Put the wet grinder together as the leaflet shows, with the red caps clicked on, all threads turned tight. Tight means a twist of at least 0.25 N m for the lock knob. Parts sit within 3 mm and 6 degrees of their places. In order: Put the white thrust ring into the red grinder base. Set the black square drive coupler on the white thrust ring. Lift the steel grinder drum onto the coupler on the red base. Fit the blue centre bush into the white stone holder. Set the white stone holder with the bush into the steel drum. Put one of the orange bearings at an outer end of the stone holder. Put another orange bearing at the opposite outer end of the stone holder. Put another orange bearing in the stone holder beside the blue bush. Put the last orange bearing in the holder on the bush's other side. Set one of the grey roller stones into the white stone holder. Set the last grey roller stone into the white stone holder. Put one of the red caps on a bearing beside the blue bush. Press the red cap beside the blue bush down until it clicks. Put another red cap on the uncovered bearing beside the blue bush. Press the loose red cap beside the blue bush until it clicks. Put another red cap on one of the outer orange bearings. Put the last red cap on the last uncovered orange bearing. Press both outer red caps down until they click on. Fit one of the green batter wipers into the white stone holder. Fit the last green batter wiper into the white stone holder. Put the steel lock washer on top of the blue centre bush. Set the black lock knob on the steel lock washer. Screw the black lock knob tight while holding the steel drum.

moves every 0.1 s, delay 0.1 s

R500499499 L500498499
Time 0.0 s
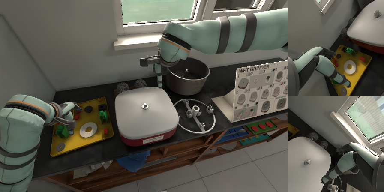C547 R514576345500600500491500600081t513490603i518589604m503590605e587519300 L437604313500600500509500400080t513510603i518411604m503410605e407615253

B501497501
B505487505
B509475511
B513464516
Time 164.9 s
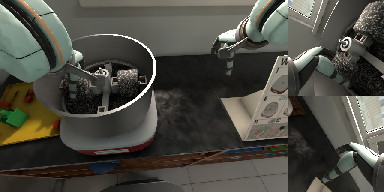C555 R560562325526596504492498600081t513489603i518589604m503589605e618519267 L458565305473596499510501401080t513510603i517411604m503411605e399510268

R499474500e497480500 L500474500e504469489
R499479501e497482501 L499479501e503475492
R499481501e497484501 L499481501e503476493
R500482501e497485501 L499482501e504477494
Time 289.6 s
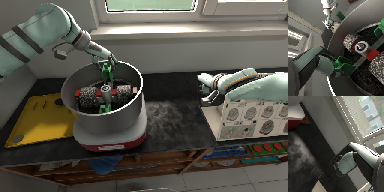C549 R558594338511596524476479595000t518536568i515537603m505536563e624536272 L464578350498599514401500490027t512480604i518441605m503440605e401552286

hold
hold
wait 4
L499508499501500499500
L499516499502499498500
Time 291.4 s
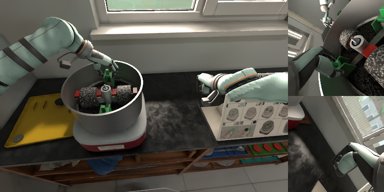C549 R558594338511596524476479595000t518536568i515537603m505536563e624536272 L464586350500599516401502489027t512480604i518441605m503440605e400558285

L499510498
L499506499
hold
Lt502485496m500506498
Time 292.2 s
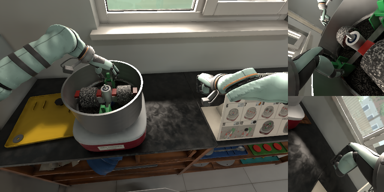C549 R558594338511596524476479595000t518536568i515537603m505536563e624536272 L464590350500599516401502489027t513481604i518441605m503441605e399560285

L499499499
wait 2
L499500499t501492499i500506499m500503499
L499501499t500501500i500501500m500501500
Li500499500m500499500
Lt500501500i500498500m500498500
Lt500501500i500498500m500497500
Lt500502500i500497500m500497500
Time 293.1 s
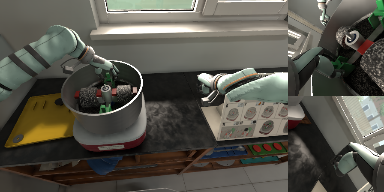C549 R558594338511596524476479595000t518536568i515537603m505536563e623536272 L464591350500599516401502489030t513483604i518440605m503439605e399560285

L500491498t500506500i500494500m500494500
L500484498
L500482498t500504500
L499484499
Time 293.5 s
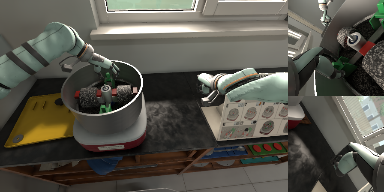C549 R558594338511596524476479595000t518536568i515537603m505536563e624536271 L464588350500599516401502489040t513487604i518434606m503434605e399558285

L499490499
hold
hold
hold
L498488498500499500500t500494500i500505500m500505500
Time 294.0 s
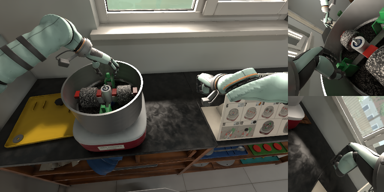C549 R558594338511596524476479595000t518536568i515537603m505536563e624536272 L464584350500599516401502489043t513488604i518433606m503433605e400556285

L494477496500496500500e496484498
L484474492499489499500i500505500m500505500
L473476487499482498500t500496500i500506500m500505500
L462479483499476497500t500496500i500506500m500505500
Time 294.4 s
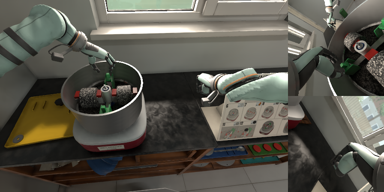C549 R558594338511596524476479595000t518536568i515537603m505536563e623536271 L460577349499599515402502481033t513483605i518438606m503437605e396551283

L455482481499471497500t500496500i500506500m500505500
L452488479500469497500t500496500i500506500m500505500
L452495479500469497500t500496500i500506500m500505500
L454499480500469496500t500496500i500506500m500505500
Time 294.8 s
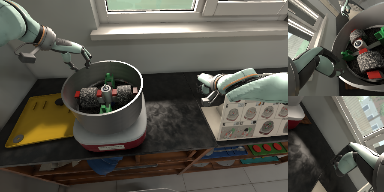C549 R558594338511596524475479595000t518536568i515537603m505536563e624537272 L442570341497599514418506443023t513479605i518445606m503443605e381544266

L455503480500469496500t500496500i500506500m500505500
L456513480500470497500t500495500m500505500
L457523481500472498500t500495500m500505500
L459531482501473498500t499495500
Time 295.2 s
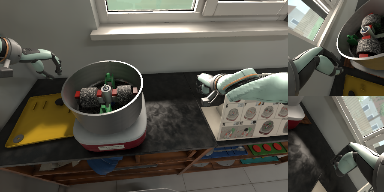C549 R558594338511596524475479595000t518536568i515537603m505536563e624537272 L422573333496599513454510412012t513475605i518451606m503449605e371538246

L459537482502472498500t500498499i500502499m500501499
L459539482502472498500t500493498i500505498m500502499
L460538482502473498500t500498500i500500499m500501500
L460538482502473499500i500498501m500500501
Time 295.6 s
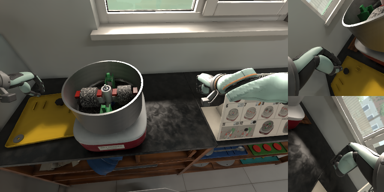C549 R558594338511596524475479595000t518536568i515537603m505536563e624537272 L404589325494599514494513401003t513470604i518454605m503452605e369535232

L459539482502472499500i500497501
L459539482503472499500
L459539482503472500500
L460539482503472501500
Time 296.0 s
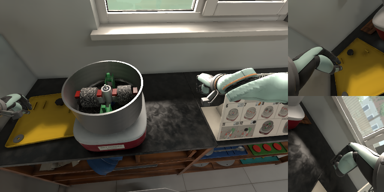C549 R558594338511596524475479595000t518536568i515537603m505536563e624537272 L386606317491599514535516408003t513469604i518453605m503452606e369536227

L460539482503472501500
L461538483503473501500
L464535484502475501500e498522509
L472526488502480501500e499517510
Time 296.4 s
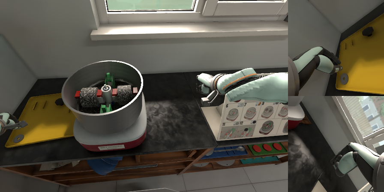C549 R558594338511596524475479595000t518536568i515537603m505536563e624537272 L368624309485598514569520430003t513469604i518453605m503452606e367544229

L481517492502486501500e500514507
L491508496501493501500
hold
hold
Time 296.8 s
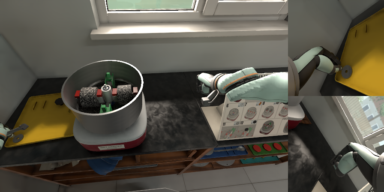C549 R558593338511596524475479595000t518536568i515537603m505536563e624536272 L359633305482598513582522447003t513469604i518453605m503452606e367549231

L501499500
hold
hold
hold
hold
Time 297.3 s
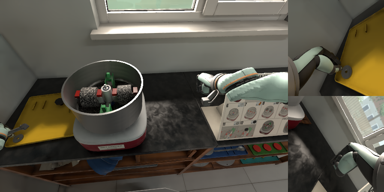C549 R558594338511596524475479595000t518536568i515537603m505536563e624536272 L359633305481597512582522447003t513469604i518453605m503452606e367549231

hold
L501497499
hold
L501498499
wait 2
L501508499
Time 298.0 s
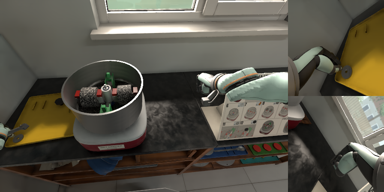C549 R558594338511596524476479595000t518536568i515537603m505536563e624536272 L359633305481597512582522447003t513469604i518453605m503452606e367549231

L501516499499499500500
L501515499
L501509499
L502503502
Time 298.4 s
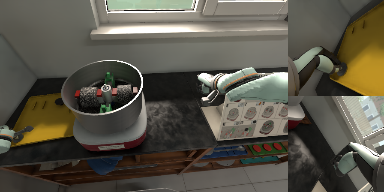C549 R558594338511596524475479595000t518536568i515537603m505536563e624536272 L359638305481598511582522447003t513468604i518453605m503453605e367554233

L504501505
L506501508
L507501511
L507501512t501501500
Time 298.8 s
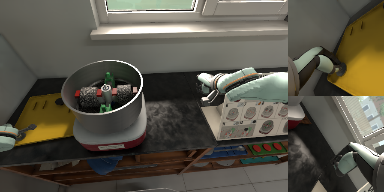C549 R558594338511596524476479595000t518536568i515537603m505536563e624537272 L361639308481598511582522447002t512468604i518453605m503453605e367556235

L507501511
L505500506m501500500
L502499502t502502501
hold
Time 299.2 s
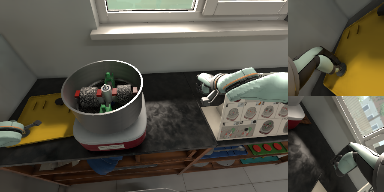C549 R558594338511596524476479595000t518536568i515537603m505536563e624537272 L363639312481598511582522447002t512468604i518453605m504453605e368558237

hold
hold
Lm499500500
L500497499t501503501
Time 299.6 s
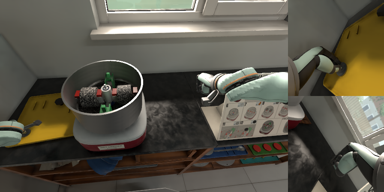C549 R558594338511596524476479595000t518536568i515537603m505536563e624536272 L363639312481598511582522447002t513468604i518453605m504453605e368558237

L500493499
L500491499t500502500
L500492499t499500499
L501494499t499499499
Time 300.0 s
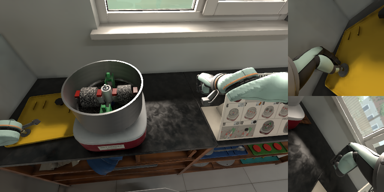C549 R558594338511596524475479595000t518536568i515537603m505536563e624536272 L363636312481598511582522447005t514470605i518453605m503453605e368556236

hold
Lt499499500
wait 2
Lt500501501i500498501
Lt500510502i500488503m501505495
Lt500523502i498474502m501513480
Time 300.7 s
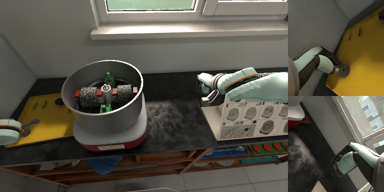C549 R558594338511596524475479595000t518536568i515537603m505536563e624536272 L363636312481598511582522447005t512470605i518451606m503453605e368556236

Lt500535499i497467499m502512466
Lt500530498i496471496m501505466
Lt501520497i497482496m501499479
Lt501511497i498491497
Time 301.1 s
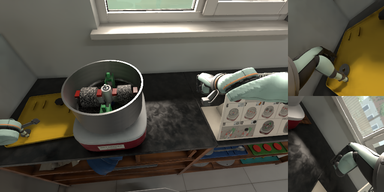C549 R558594338511596524476479595000t518536568i515537603m505536563e624536272 L363636312481598511582522447049t512503605i515416606m505465569e368556236

Lm500499497
Lt500503499m500499498
hold
Lt499497501i499504501
L501500499498500496500t500490499i499511497
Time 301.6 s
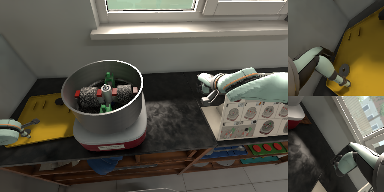C549 R558594338511596524476479595000t518536568i515537603m505536563e624536272 L363636312481598511582522447060t513510603i513411604m505463563e368556236

L501503497494500491500t500486495i500517490
L501504497492500488500t500485489i500515487
L501504497493501488500t500490491i500506495
L502502498495501491500t500495498i500502501m500500498
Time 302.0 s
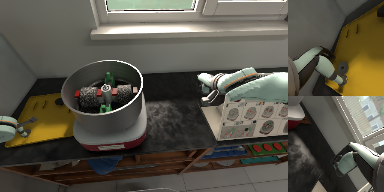C549 R558594338511596524475479595000t518536568i515537603m505536563e624536272 L364637311493600504584508446037t513496599i513429596m505463563e368555236

Lt500500497i500500498m500500499
Lt500499498i500500499
L500498499t500496498i500504499m500500499
Lt500502500i500499500
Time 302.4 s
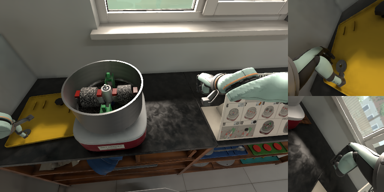C549 R558594338511596524475479595000t518536568i515537603m505536563e624536272 L364638311501600500584499445031t513491593i513430594m505463562e368554237

Lt500500498i500499499m500500501
Lt500498498i500501499m500500501
Lt500500498i500500498
Lt500497499i500503499
Lt500502500i500499499
Lt500501499i500499499
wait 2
L502500499500499501500
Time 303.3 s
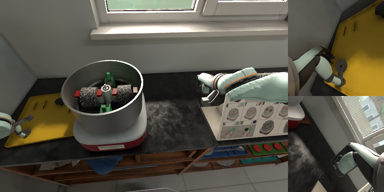C549 R558594338511596524476479595000t518536568i515537603m505536563e624536272 L364638311501600500584499445031t513491591i513431591m505463562e368554236

L503501500501499501500
L502503500
L501505499
L500506499
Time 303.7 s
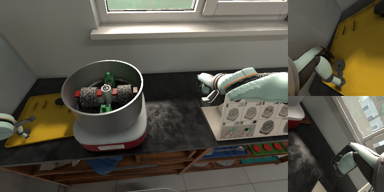C549 R558594338511596524476479595000t518536568i515537603m505536563e624536272 L365640311500600500584500446031t513491591i513431591m505463562e368555237

L500507499
L501508499
L501507499
L500507498t500501500
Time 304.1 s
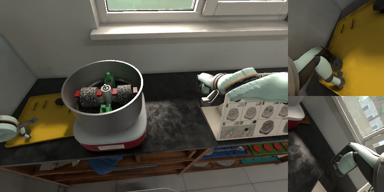C549 R558594338511596524476479595000t518536568i515537603m505536563e624537272 L365643311500600501584500446030t512490591i513431591m505463562e368557238

hold
hold
Lt501502501
Lt501498500i500503500
Lt501495500i500505501
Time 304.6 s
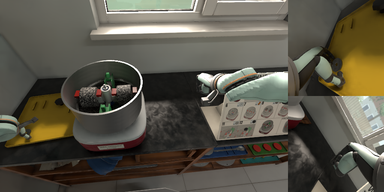C549 R558594339511596524476479595000t518536568i515537603m505536563e623537273 L365643312500600500584500446029t512489591i513431591m505463562e368558239

Lt501494500
Li500505501
hold
Li500505500
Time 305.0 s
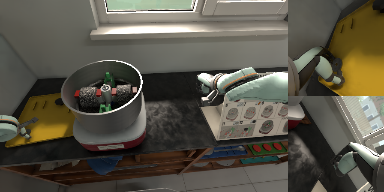C549 R558594339511596524476479595000t518536568i515537603m505536563e623537273 L364643312500600501584501446025t512486590i513435591m505463562e368558238

hold
Lt501497500i500505500
Lt501502501i500502501
Lt501498500i500503500
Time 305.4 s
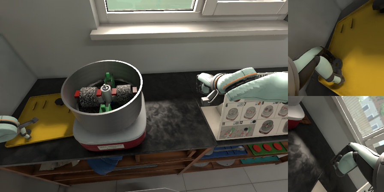C549 R558594339511596524476479595000t518536568i515537603m505536563e623537273 L365643311500600501584501446021t513485590i514438590m505463562e368558238

Lm500500498
L500502499t501496500i500503500
L500498499m500500497
L499495499i501505500
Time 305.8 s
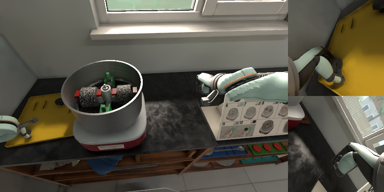C549 R558594338511596524476479595000t518536568i515537603m505536563e623537272 L365643311500600500584501446020t513484590i514438590m505463560e368558238

L499491499t500496499m500500498
L501487498t500495499i501506499m500500498
L502485498t500494499
L506484500500501500500i501507498m500500498
